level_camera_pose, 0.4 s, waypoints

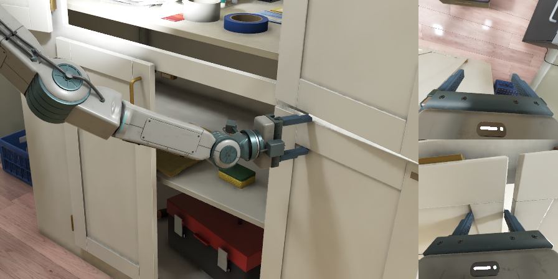R 231 533 1131, 92 0 40, 0 -100 0, 72. L -743 669 1731, 0 100 0, -88 0 48, 110. Camera 1406, 1 44 90, 100 -3 0
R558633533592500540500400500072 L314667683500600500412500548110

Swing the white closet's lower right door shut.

R555633533595500532500400500061
